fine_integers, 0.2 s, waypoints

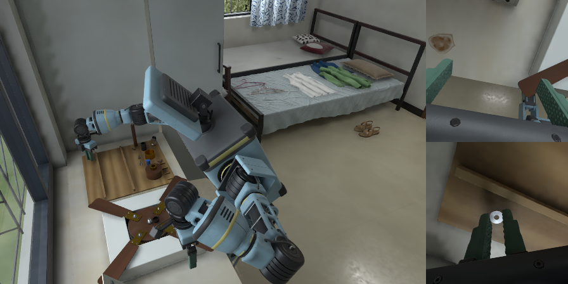R 590 -553 33, 0 0 -100, -62 78 -1, 16. L 334 399 306, -1 0 -100, 0 -100 0, 110. Base. Camera 479 947 1089, -32 -75 -58, -92 39 0
58978,-55273,3277,-10309,29657,-74,1591,33380,39941,30561,31382,-9,-80,11000,0,0,0

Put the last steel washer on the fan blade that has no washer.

57628,-52472,5777,-10173,29750,-58,789,33370,39934,30483,31412,6,2,11000,-36,-3,0
